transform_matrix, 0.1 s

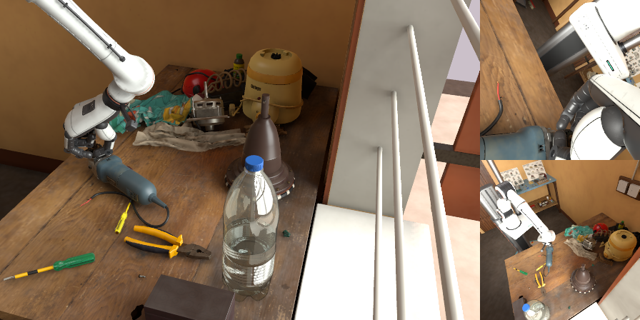R 483 54 823, -2 28 -96, -100 -5 1, 0, tips 24 55 155, 26 77 156, 9 62 105, -14 57 93, -30 56 84. Base. Camera 711 -999 1511, 14 81 -56, 99 -15 3
matrix: 0.044 -0.999 -0.020 0.483 -0.959 -0.048 0.278 0.054 -0.279 0.007 -0.960 0.823; gripper: 0.000; thumb: 0.024 0.055 0.155; index: 0.026 0.077 0.156; middle: 0.009 0.062 0.105; ring: -0.014 0.057 0.093; little: -0.030 0.056 0.084
base: 0.000 0.000 0.000

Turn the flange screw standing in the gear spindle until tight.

matrix: -0.223 -0.973 0.056 0.484 -0.932 0.229 0.281 0.054 -0.287 0.010 -0.958 0.823; thumb: 0.026 0.061 0.152; index: 0.027 0.072 0.154; middle: 0.009 0.061 0.100; ring: -0.014 0.057 0.090; little: -0.030 0.057 0.080
